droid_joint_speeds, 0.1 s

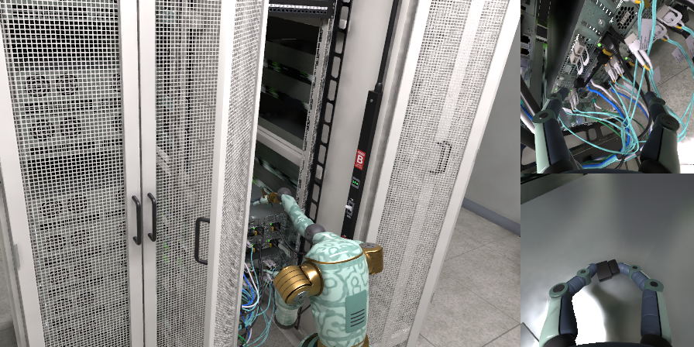R joints 95 -5 14 37 22 -60 48, 749 -78 330, 74 48 -48, 55 -84 1, 18, tips 0 -15 96, 0 14 96. L joints 39 -13 -43 75 -49 -71 92, 527 -46 73, 81 25 -54, -35 -53 -77, 79, tips 0 46 97, 0 -45 97. Torso joints 34. Camera -748 930 1283, 75 -52 -41, -54 -84 9

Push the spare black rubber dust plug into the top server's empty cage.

[-0.58, -0.32, -0.26, 1.20, -0.96, -0.11, 1.24, 0.96, 0.000, 0.000, 0.000, 0.000, 0.000, 0.000, 0.00, 0.00, 0.00, 0.00, 0.00, 0.00, 0.00, 0.05, 0.000, 0.000, 0.000, 0.000, 0.000, 0.000, 0.000]
